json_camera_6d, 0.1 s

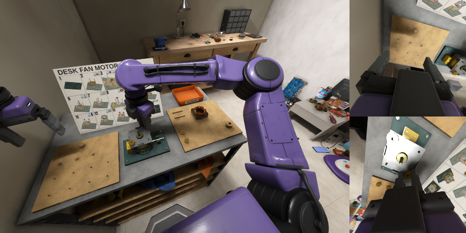R -120 33 475, 0 69 72, -83 -40 39, 21. L -415 58 360, 0 70 72, 92 -28 27, 94. Base. Head -23 46. Camera 477, 0 -70 -72
{"right": {"position": [-0.120, 0.033, 0.475], "rotation": [-0.555, 0.601, -0.574, -0.832, -0.399, 0.386], "gripper": 0.021}, "left": {"position": [-0.415, 0.058, 0.360], "rotation": [-0.390, -0.662, 0.640, 0.921, -0.281, 0.271], "gripper": 0.094}, "base": [0.000, 0.000, 0.000], "head": [-0.401, 0.801]}

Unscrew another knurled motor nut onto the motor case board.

{"right": {"position": [-0.120, 0.034, 0.474], "rotation": [0.096, 0.713, -0.694, -0.995, 0.071, -0.065], "gripper": 0.000}, "left": {"position": [-0.415, 0.059, 0.359], "rotation": [-0.390, -0.662, 0.640, 0.921, -0.281, 0.271], "gripper": 0.094}, "base": [0.000, 0.000, 0.000], "head": [-0.400, 0.801]}
